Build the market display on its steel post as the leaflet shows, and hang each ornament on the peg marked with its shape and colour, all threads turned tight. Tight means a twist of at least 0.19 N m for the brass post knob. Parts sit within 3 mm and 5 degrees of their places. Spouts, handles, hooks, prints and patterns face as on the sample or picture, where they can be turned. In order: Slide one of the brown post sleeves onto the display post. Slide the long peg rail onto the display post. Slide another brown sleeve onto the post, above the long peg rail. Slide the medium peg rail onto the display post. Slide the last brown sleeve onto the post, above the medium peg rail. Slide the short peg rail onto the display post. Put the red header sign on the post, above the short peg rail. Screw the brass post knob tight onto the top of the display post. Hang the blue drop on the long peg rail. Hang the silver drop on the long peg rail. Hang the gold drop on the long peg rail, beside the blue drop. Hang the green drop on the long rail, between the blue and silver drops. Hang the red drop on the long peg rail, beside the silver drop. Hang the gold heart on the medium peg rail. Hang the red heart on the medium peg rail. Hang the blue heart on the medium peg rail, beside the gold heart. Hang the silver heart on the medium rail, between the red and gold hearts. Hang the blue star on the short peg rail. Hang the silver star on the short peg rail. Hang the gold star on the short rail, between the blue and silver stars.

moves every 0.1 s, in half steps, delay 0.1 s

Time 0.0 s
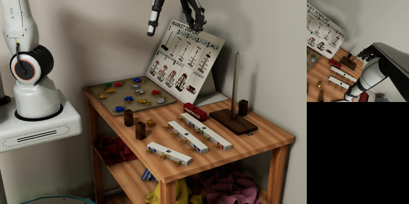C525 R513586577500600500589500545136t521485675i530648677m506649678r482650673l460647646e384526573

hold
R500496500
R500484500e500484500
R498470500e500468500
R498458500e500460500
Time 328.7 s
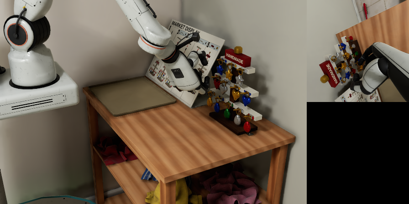C525 R544626581558516580514594470019t524538655i524595656m509562605r486557594l469555584e433506561

hold
hold
hold
hold
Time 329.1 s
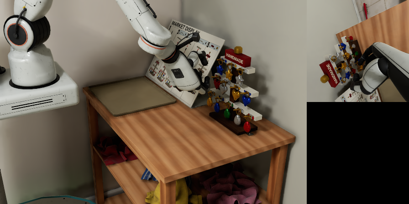C525 R544626581558516580514594470019t524538655i524595656m509562605r486557594l469555584e434507561

hold
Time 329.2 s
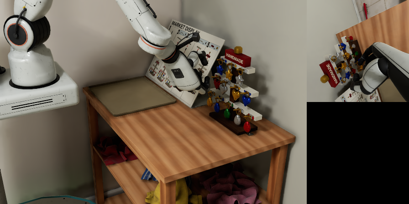C525 R544626581558516580514594470019t524538655i524595656m509562605r486557594l469555584e434507561

R498498500
done
